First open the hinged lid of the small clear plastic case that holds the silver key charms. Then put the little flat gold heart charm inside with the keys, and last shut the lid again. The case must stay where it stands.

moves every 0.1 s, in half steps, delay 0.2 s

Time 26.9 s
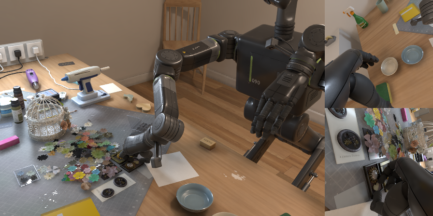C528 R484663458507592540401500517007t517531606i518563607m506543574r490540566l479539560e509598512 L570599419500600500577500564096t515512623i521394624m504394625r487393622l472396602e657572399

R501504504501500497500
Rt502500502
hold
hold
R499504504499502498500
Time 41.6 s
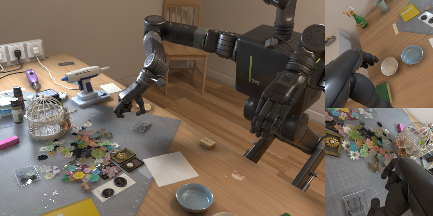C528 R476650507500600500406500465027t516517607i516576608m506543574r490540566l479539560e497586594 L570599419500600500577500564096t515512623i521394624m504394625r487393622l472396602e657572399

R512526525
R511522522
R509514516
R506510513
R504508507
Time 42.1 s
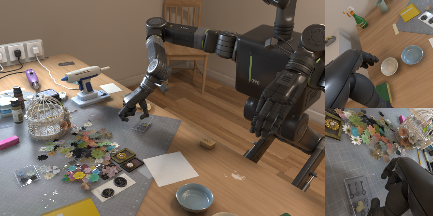C528 R479657513500600500406500465027t516517607i516576608m506543574r490540566l479539560e499589599 L570599419500600500577500564096t515512623i521394624m504394625r487393622l472396602e657572399

R503506503
R503502501
R503500501
R503502501
hold
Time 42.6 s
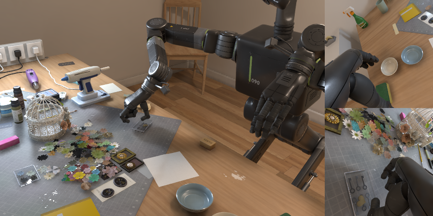C528 R480659515500600500406500465027t516517607i516576608m506543574r490540566l479539560e500590600 L570599419500600500577500564096t515512623i521394624m504394625r487393622l472396602e657572399

hold
hold
R500494500t498494505i499505505
R501486502t498490509i499508508
R504470505t498490509
R507456510t497491506
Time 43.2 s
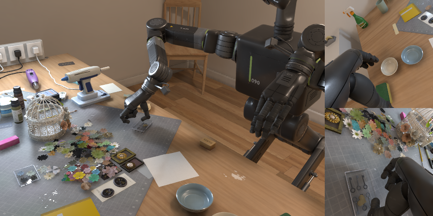C528 R480660515500600500406500465029t516516608i516578609m506543574r490540566l479539560e500590600 L570599419500600500577500564096t515512623i521394624m504394625r487393622l472396602e657572399

R509434516t499497502i500500501
R511420522t501502500
R512416525t502503499
R512424525
R510442520e514488519
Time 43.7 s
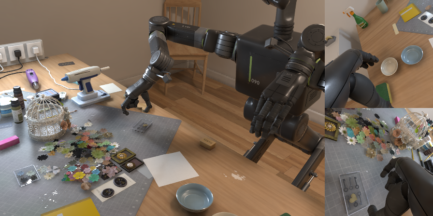C528 R481648518500600500406500465042t514507617i515584616m506543574r490540566l479539560e503588605 L570599419500600500577500564096t515512623i521394624m504394625r487393622l472396602e657572399

R508460512e508488512
R504478507
hold
hold
hold
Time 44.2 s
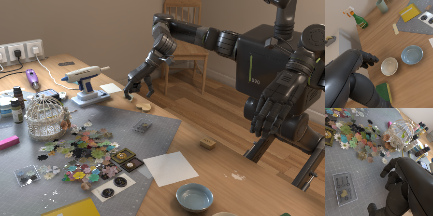C528 R483635522500600500406500465040t515509616i515584616m506543574r490540566l479539560e506586610 L570599419500600500577500564096t515512623i521394624m504394625r487393622l472396602e657572399

hold
hold
hold
hold
hold
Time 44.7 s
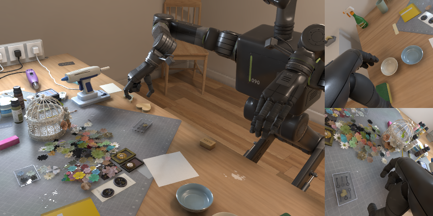C528 R483635522500600500406500465040t515509616i515584616m506543574r490540566l479539560e506586610 L570599419500600500577500564096t515512623i521394624m504394625r487393622l472396602e657572399

hold
hold
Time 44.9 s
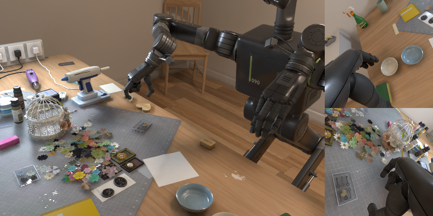C528 R483635522500600500406500465040t515509616i515584616m506543574r490540566l479539560e506586610 L570599419500600500577500564096t515512623i521394624m504394625r487393622l472396602e657572399

hold
hold
hold
hold
hold
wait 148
done
